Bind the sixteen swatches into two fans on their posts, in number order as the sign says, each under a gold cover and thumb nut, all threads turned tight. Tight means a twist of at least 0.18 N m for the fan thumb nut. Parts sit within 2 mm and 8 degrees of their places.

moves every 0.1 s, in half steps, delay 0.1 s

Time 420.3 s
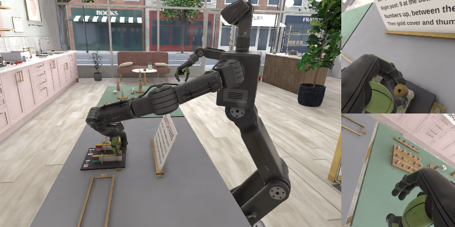C518 R525576654500600500401500517033t515523624i524570626m506571625r490540566l478539560e624538659 L449627480500600501444501417017t514470624i524437625m506439625r490457556l478458551e498554440

Lt500501500i500497500m500497500
Lt500503499i500495500m500495500
Lt501505499i500494500m500492500r500501502l500501502
Lt501505500m500492500r500503504l500501503
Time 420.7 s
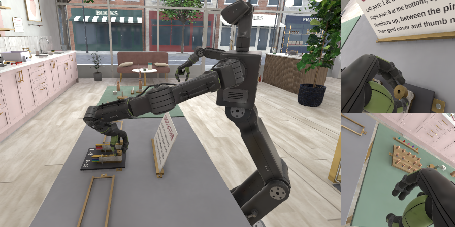C518 R525576653500600500401500517033t515523624i524570626m506571625r490540566l478539560e624538659 L449627480500600500440500420026t514474624i524432625m506433625r490457557l478459551e498554441

Lm500496500r500502506l501503504
Lt500501501r500501503l501501505
L502496500500472500500r500500502
L502494498500428500500i499500500r500500502l500500503
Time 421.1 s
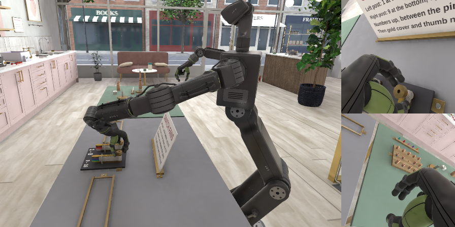C518 R525576654500600500401500517033t515523624i524570626m506571625r490540566l478539560e624538659 L449627481500600500446500416033t515477624i524430625m506429625r490460562l479461557e499554439

L502494496500400500500r500501503e557478416
L502496496500392502500r500500502l500500502
L502496498500400502500r500500502
L502496500502416502500
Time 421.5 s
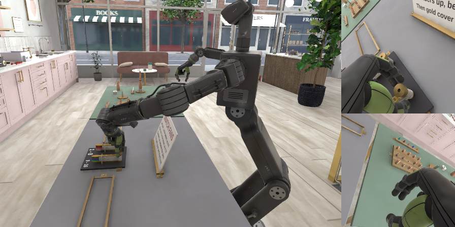C518 R526575653500600500401500517033t515523624i524570626m506571625r490540566l478539560e624538659 L449627480500600499516499401032t515477625i523430625m506429625r490460565l478461559e511549423

L502498502502426502500r500500501e529472469
L502498502500434500500
L502496502502442500500
L504498500502450500500
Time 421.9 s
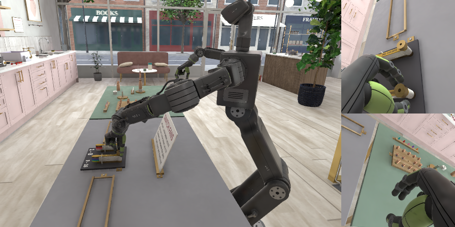C518 R525576654500600500401500517033t515523624i524570626m506571625r490540566l478539560e624538659 L449627480500600499561499421032t515477625i523430625m506429625r490460566l478461560e515545418

L504498498500452500500
L502498500500450500500
L500498500500444500500e508518496
L500496500500440502500
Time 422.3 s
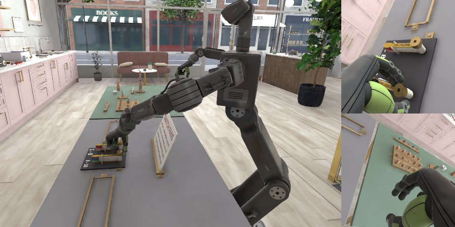C518 R525576654500600500401500517033t515523624i524570626m506571625r490540566l478539560e624538659 L450627480501600500585499448032t515477625i523430625m506429625r490460566l478461560e517545417

L500498498500438502500e502532504
L498496500500428502500
L500498498500410500500
L498496502500396502500
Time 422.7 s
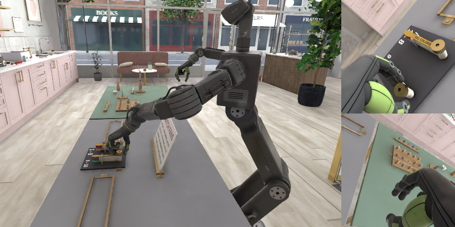C518 R525576654500600500401500517033t515523624i524570626m506571625r490540566l478539560e624538659 L450627480501600500600499500032t515477625i523430625m506429625r490460566l478461560e515552420

L500498502500392502500
L502500500500392500500t500494500i500509501m500510501
L502502500500390500500
L504502500500410498500t500494500i500505500m500505500
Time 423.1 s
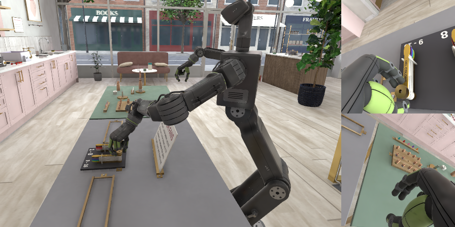C518 R525576654500600500401500517033t515523624i524570626m506571625r490540566l478539560e624538659 L449627480499600501569500572021t515473625i524436626m506436626r490460566l478461560e505562433

L504502500498452498500t500497500i500503499m500501499
Lt501492498i499507498m500505498r500500499l501500499
Lt502484495i498511497m500509497r500500497l501500497
Lt503479493i498513496m500511496
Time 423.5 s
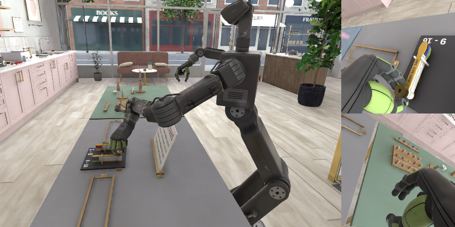C518 R525576654500600500401500517033t515523624i524570626m506571625r490540566l478539560e624538659 L450627480500600500553500585017t515470624i524437626m506439625r490460564l479461558e503565438

Lt502481493m500508496r500500497l501500497
Lt502485495i498511496m500506497r500500497
L502498500502520500500t501491497i499508497m500504498l500500498
L502498500502562500500i499508498r500500497l500500498
L502498498500596500500t502487496i498510497m500506498l500500498
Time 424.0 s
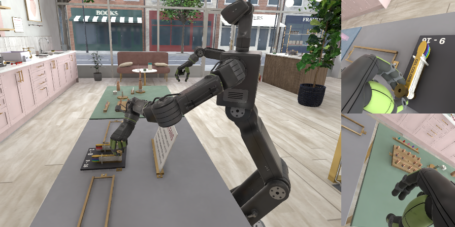C518 R525576654500600500401500517033t515523624i524570626m506571625r490540566l478539560e624538659 L449627480500600500562500579017t515470624i524437625m506439625r490460560l479461555e505563433

L502498498500608500500r500499497l500499498
L502498500500606500500t501485496l500499498
L504498500500608500500t501483494i498511496m499507497
L504500500500600500500t501481494i498512496m499508497r500499499l500499499e534454459
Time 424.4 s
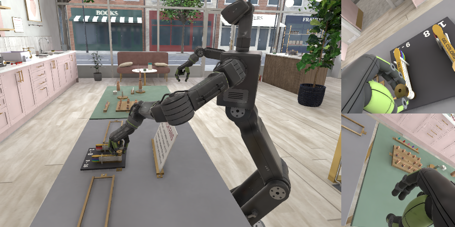C518 R525576653500600500401500517033t515523624i524570626m506571625r490540566l478539560e624538659 L449628480500600499599500512017t515470624i524437626m506439625r490460557l479460552e515554420

L504500500502584500500t502482494l500499499
L504498498502568498500t502482494i499514496m500509496r499499499
L504500498500564498500t502481494r499498499
L504500498500558500500
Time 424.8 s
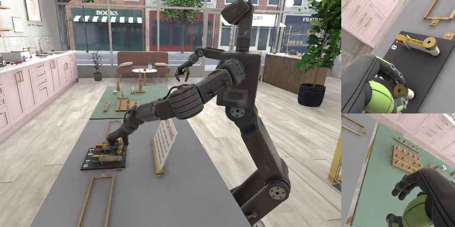C518 R525576654500600500401500517033t515523624i524570626m506571625r490540566l478539560e624538659 L449628480500600500589500454016t515469624i524437626m506439625r490458556l478459551e518549416

L504500498500554500500t503482494i497513496
L504500498500552498500t503483495i497512496m500508497
L504500498500552498500t502485495i497511496m500507497
L504500498500558498500
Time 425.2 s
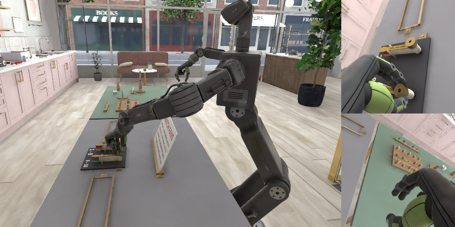C518 R525576654500600500401500517033t515523624i524570626m506571625r490540566l478539560e624538659 L449627480499600500564500423016t515469624i524437626m506439625r490457556l478458551e517549417

L504500498500564498500t502486495
L504500498500568498500t502484495i498512496e477532527
L504500498500580498500t502482494i498513496m500508496
L504500498500596498500
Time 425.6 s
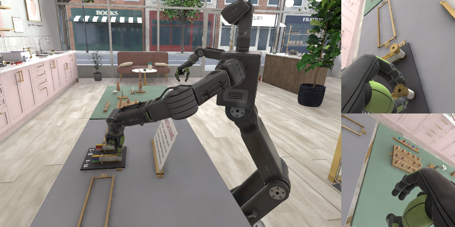C518 R525576654500600500401500517033t515523624i524570626m506571625r490540566l478539560e624538659 L449628480499600500521500402016t515469624i524437626m506439625r490457556l478458551e512554423

L504500498498606498500m500508497
L504500498498606498500
L504498498500576498500t501492498i499505499m500504499
L504498496500534498500t500501500i500499500m500499500
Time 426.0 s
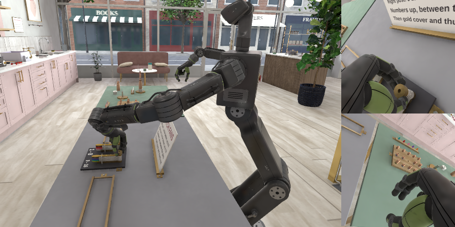C518 R525576654500600500401500517033t515523624i524570626m506571625r490540566l478539560e624538659 L449628481500600500449500414016t514470624i524437625m506439625r490457556l478458551e500560439

L504498496498508500500t500502500i500497500m500497500
Lt500504500i500495500m500495500
Lt501506500i500493500m500493500r500501502l500501502
Li500495500m500493500r500502506l500501503
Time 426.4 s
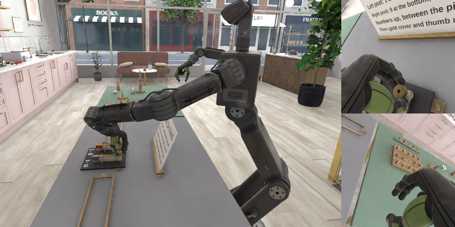C518 R525576654500600500401500517033t515523624i524570626m506571625r490540566l478539560e624538659 L449628480500600500443500418025t514474624i524433626m506434625r490457556l478458551e500560440

Lt501502500m501495500r500500505l501503504
Lm501499500r500501503l501501505
L502496500500468500500i500501500r500500502e515490471
L502494500500426502500r500500502l500499503
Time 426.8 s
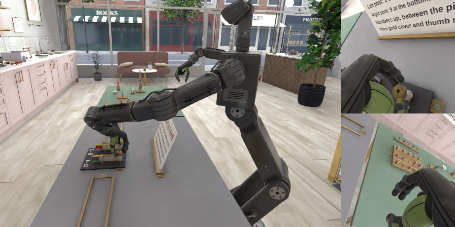C518 R525576654500600500401500517033t515523624i524570626m506571625r490540566l478539560e624538659 L449628480500600500445500417033t515477624i524429626m507429625r490459562l479461557e501559438

L502494496500398502500r500500502l500500502
L504494496502392502500r500500502
L502496500502402502500r500500502
L502498502502416500500e538466457
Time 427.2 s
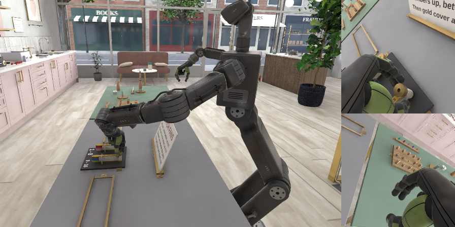C518 R526575653500600500401500517033t515523624i524570626m506571625r490540566l478539560e624538659 L449627479500600499513499401032t515477624i524430626m507430625r490459564l478461559e513554422

L502498502502426500500r500501501
L502496500502434502500r500501501
L504496500502442502500
L504496500502446500500
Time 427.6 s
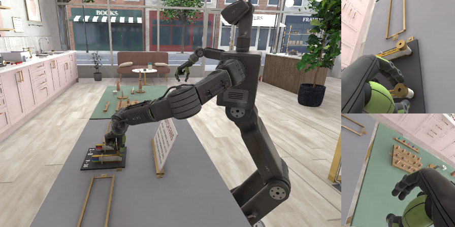C518 R525576654500600500401500517033t515523624i524570626m506571625r490540566l478539560e624538659 L449627480500600499561499421032t515477624i524430626m507430625r490460566l478461559e518549417

L502498500500446500500
L500498500500442500500e508518498
L500498500500436500500
L500500500500432500500e504538506
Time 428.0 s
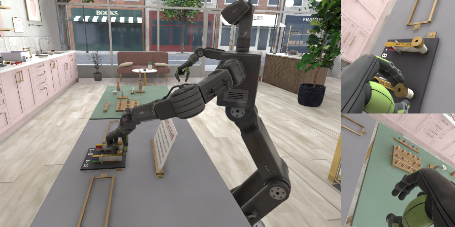C518 R525576654500600500401500517033t515523624i524570626m506571625r490540566l478539560e624538659 L450627480501600500588499452032t515477624i524430626m507430625r490460566l478461559e519551416

L498496500500424502500
L502498498500408502500
L500496500500396502500
L500498500500392500500
